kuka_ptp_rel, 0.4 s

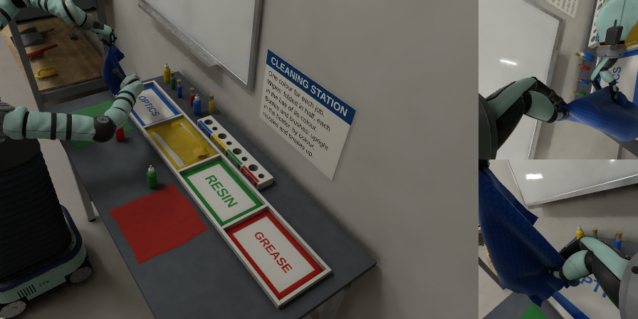R joints 77 40 -60 76 -81 35 -158, 619 42 126, -29 80 -53, 94 34 0, 0, tips 13 33 104, 18 45 105, 3 42 105. L joints 119 57 -81 103 92 -84 68, 597 80 291, 29 27 -92, -86 50 -13, 0, tips 13 -31 105, 18 -43 106, 3 -42 105. Torso joints 171. Base. Camera 95 -1402 1066, 47 56 -68, 80 -60 7

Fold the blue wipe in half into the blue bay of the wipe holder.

R: PTP_REL {A1 2.49, A2 3.14, A3 -3.79, A4 3.43, A5 -4.54, A6 -1.16, A7 7.39}
L: PTP_REL {A1 0.10, A2 -0.22, A3 -0.28, A4 -0.28, A5 0.80, A6 -0.53, A7 2.34}
